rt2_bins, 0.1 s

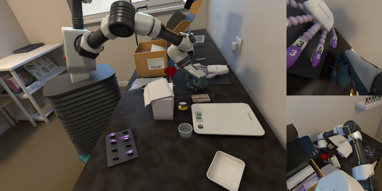R 477 -569 751, -22 -15 -96, 62 -79 -2, 5, tips 17 32 106, 18 61 107, 7 43 74, -10 40 66, -21 39 59. Base. Camera -5 -1057 1195, 31 78 -55, 87 -46 -16

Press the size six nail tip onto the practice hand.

0 128 128 129 128 128 128 243 128 128 128 128 128 128 128 128 128 128 128 128 128 128 128 128 128 128
